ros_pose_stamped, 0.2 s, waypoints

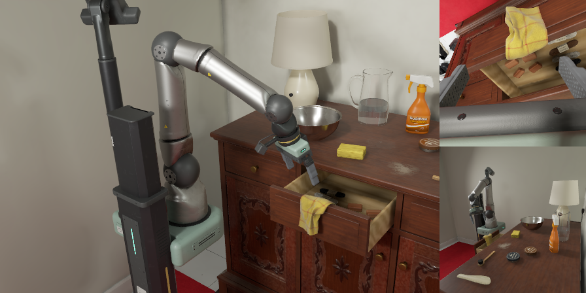R 187 -350 258, 32 -13 -94, 37 93 0, 110. Base. Camera -859 -1003 896, 67 62 -41, 66 -75 -6
pose: {position: {x: 0.1869, y: -0.3505, z: 0.2575}, orientation: {x: 0.187, y: 0.967, z: -0.035, w: 0.171}}
gripper: {position: 0.1099}
base: {forward: 0.0000, left: 0.0000, turn_left: 0.000}

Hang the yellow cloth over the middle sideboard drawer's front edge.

finished: true
